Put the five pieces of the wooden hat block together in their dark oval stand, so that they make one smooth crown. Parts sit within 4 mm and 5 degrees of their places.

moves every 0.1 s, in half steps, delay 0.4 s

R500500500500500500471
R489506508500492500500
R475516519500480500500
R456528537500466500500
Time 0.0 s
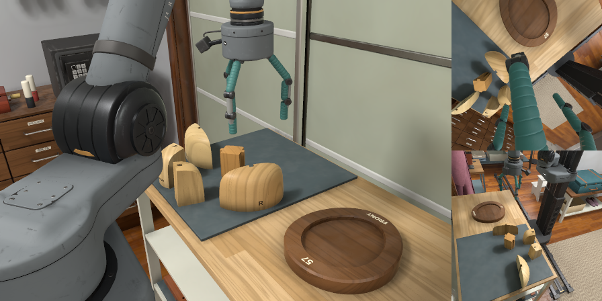C526 R507579444501600500550499414128e482484396

R440540552500454500500
R428548559500444500500
R421554565502438501500
R418554567502434501500
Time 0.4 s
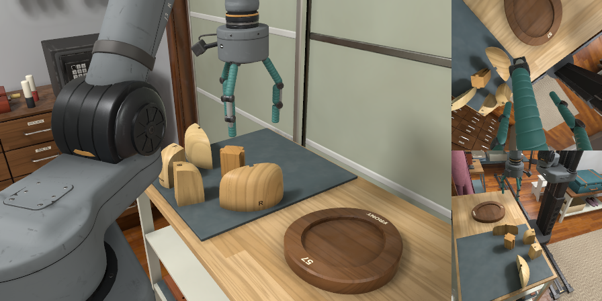C526 R504581447501600500559499419109e481485397

R418556567502434501500
R417556569502434501500
R419556570502434501500
R426552563502438501500
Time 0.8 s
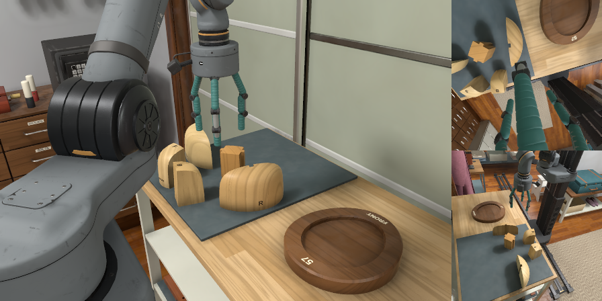C526 R488592460500600499587499451099e475491408

R438548553504446502500
R460538534504458502500
R483528517504468502500
R497516505502482501500
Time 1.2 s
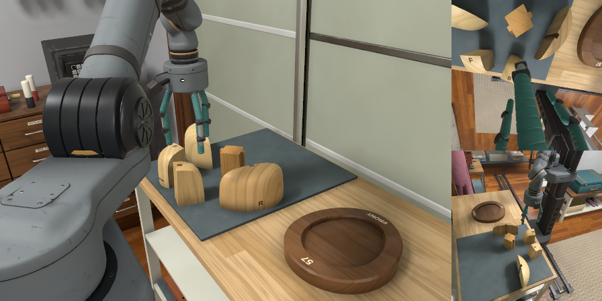C526 R470604474500600499600500498099e466504420

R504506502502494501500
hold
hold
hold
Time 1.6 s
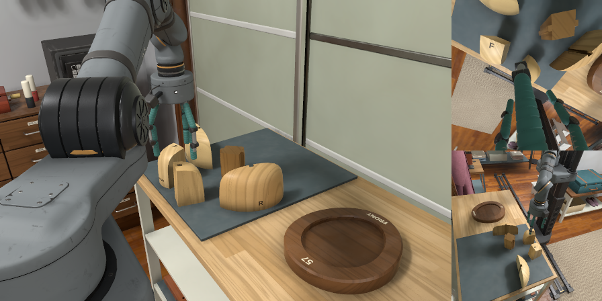C526 R463611480500600499596500527099e461514427

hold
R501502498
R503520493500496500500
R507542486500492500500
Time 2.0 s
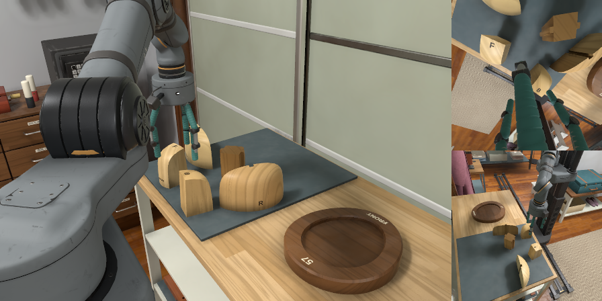C526 R463612480500600500596500528099e461514427

R506560487
R505568494500498500480
R502560496
R499550497
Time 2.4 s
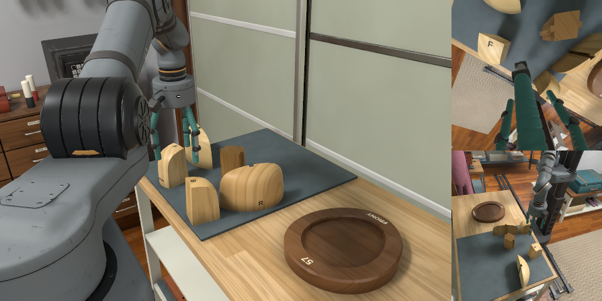C526 R463614479500600500595500530099e462514427

R490542498501500503500
hold
R500500500
hold
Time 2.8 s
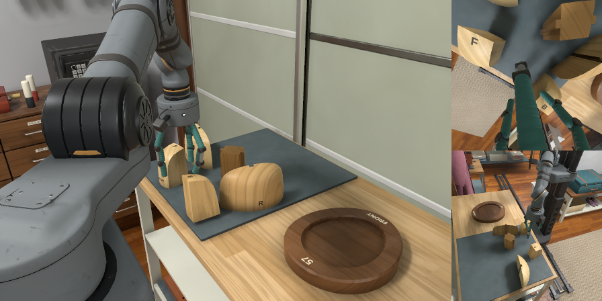C526 R465626478501600499595500532092e463520429

hold
hold
R500486500500500500507
R500472500
